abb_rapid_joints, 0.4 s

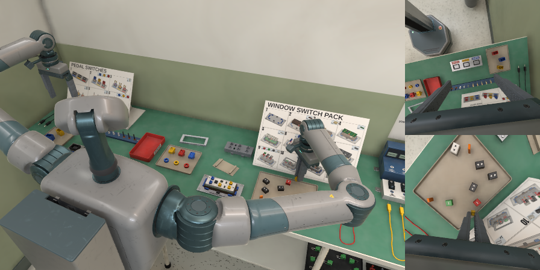R joints 80 58 -82 90 84 -89 82, 630 -435 48, 0 0 -100, 76 64 0, 11. L joints 1 112 9 101 113 -95 13, 436 587 301, 0 0 -100, 0 100 0, 128. Torso joints 662. Base. Camera -295 -442 992, 69 34 -64, 42 -91 -3
T_ROB_R: MoveAbsJ [79.5,57.8,-81.7,90.0,84.1,-89.0,81.7], vmax, fine, tool0;
T_ROB_R: g_MoveTo 10.9;
T_ROB_L: MoveAbsJ [0.8,111.8,8.6,101.0,113.3,-94.5,13.4], vmax, fine, tool0;
T_ROB_L: g_MoveTo 128.0;
Set_torso [662.0];
Set_base [0.0,0.0,0.0];

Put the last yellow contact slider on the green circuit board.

T_ROB_R: MoveAbsJ [82.8,56.5,-82.1,101.3,86.1,-92.5,83.4], vmax, fine, tool0;
T_ROB_R: g_MoveTo 6.8;
T_ROB_L: MoveAbsJ [0.8,111.8,8.6,100.9,113.3,-94.5,13.4], vmax, fine, tool0;
